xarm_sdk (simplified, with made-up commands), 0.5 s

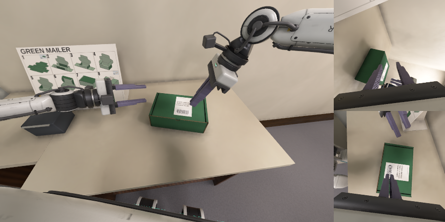R 475 -45 143, 1 38 -93, 100 -2 1, 4. L 508 172 132, 56 -79 -25, 39 -1 92, 50. Base. Camera 148 12 438, 66 10 -74, 15 -99 0
right.set_servo_cartesian([475.5, -44.7, 143.0, 179.6, -22.3, 89.1])
right.set_gripper_position(27)
left.set_servo_cartesian([508.0, 171.6, 131.9, 104.9, 17.8, 40.2])
left.set_gripper_position(334)
base.move(0.0, 0.0, 0.0)

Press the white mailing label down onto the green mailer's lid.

right.set_servo_cartesian([474.2, -151.5, 179.0, 180.0, -22.0, 89.3])
right.set_gripper_position(353)
left.set_servo_cartesian([508.3, 171.2, 131.6, 105.0, 17.8, 40.3])
